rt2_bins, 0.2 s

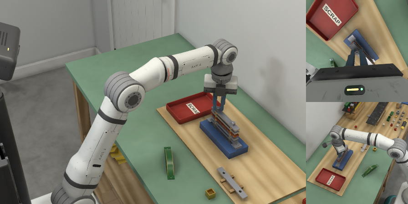R 634 62 130, 0 0 -100, 82 -57 0, 14. Base. Camera -150 -980 1154, 36 70 -62, 89 -46 -1

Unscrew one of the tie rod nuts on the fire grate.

0 128 128 128 127 127 127 255 128 128 128
